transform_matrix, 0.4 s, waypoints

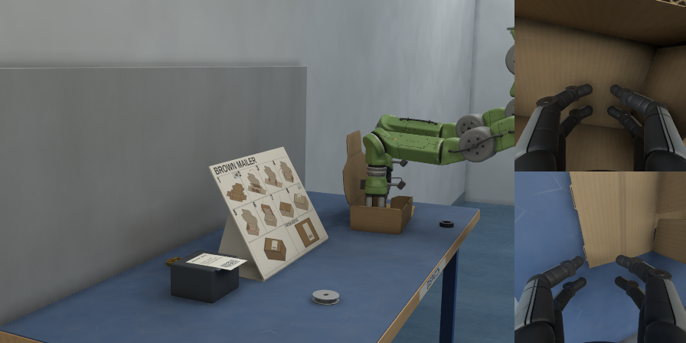R 536 -287 885, 10 33 -94, 26 90 35, 46, tips 18 -31 146, 18 31 147, -18 31 147, -18 -31 146. L 538 19 856, 0 0 -100, 2 100 0, 25, tips 19 22 145, 18 -19 145, -18 -19 145, -18 19 145. Base. Camera 497 2014 1350, 20 -96 -17, -98 -21 0
right matrix: -0.962 0.255 0.101 0.536 0.275 0.902 0.334 -0.287 -0.006 0.349 -0.937 0.885; gripper: 0.046; thumb: 0.018 -0.031 0.146; index: 0.018 0.031 0.147; middle: -0.018 0.031 0.147; ring: -0.018 -0.031 0.146
left matrix: -1.000 0.017 0.002 0.538 0.017 1.000 0.004 0.019 -0.002 0.004 -1.000 0.856; gripper: 0.025; thumb: 0.019 0.022 0.145; index: 0.018 -0.019 0.145; middle: -0.018 -0.019 0.145; ring: -0.018 0.019 0.145
base: 0.000 0.000 0.000

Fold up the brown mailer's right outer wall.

right matrix: -0.919 0.368 0.142 0.500 0.395 0.861 0.320 -0.289 -0.004 0.350 -0.937 0.875; gripper: 0.047; thumb: 0.018 -0.032 0.146; ring: -0.018 -0.031 0.147
left matrix: -1.000 0.016 -0.005 0.535 0.016 1.000 -0.003 0.021 0.004 -0.003 -1.000 0.840; gripper: 0.047; thumb: 0.018 0.033 0.150; index: 0.018 -0.031 0.148; middle: -0.018 -0.032 0.148; ring: -0.018 0.031 0.147
base: 0.000 0.000 0.001
